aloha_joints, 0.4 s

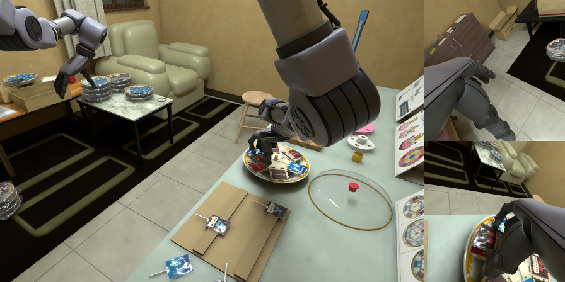R joints -24 31 91 50 -34 -26, 308 -419 72, -2 5 -100, 97 26 -1, 25, tips 15 19 109, 23 73 110, 5 43 73, -11 40 65, -27 38 58. L joints 39 -3 52 147 105 -63, 567 236 210, 8 -2 -100, 49 -87 6, 96, tips 15 12 123, 26 -105 124, 5 -106 125, -16 -106 122, -40 -102 103. Torso joints 669. Base. Camera -368 -214 572, 84 -5 -54, -5 -100 3
[0.689, -0.050, 0.902, 2.558, 1.837, -1.091, 1.00, 0.015, 0.012, 0.123, 0.026, -0.105, 0.124, 0.005, -0.106, 0.125, -0.016, -0.106, 0.122, -0.040, -0.102, 0.103, -0.417, 0.537, 1.596, 0.871, -0.589, -0.454, 0.26, 0.015, 0.019, 0.109, 0.023, 0.073, 0.110, 0.005, 0.043, 0.073, -0.011, 0.040, 0.065, -0.027, 0.038, 0.058, 0.669, 0.000, 0.000, 0.000]

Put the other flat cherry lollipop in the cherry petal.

[0.689, -0.050, 0.902, 2.558, 1.837, -1.092, 1.00, 0.015, 0.012, 0.123, 0.026, -0.105, 0.124, 0.005, -0.106, 0.125, -0.016, -0.106, 0.122, -0.040, -0.102, 0.103, -0.395, 0.515, 1.535, 0.916, -0.548, -0.513, 0.24, 0.016, 0.021, 0.108, 0.023, 0.072, 0.110, 0.005, 0.043, 0.072, -0.011, 0.040, 0.065, -0.027, 0.038, 0.058, 0.669, 0.000, 0.000, 0.000]
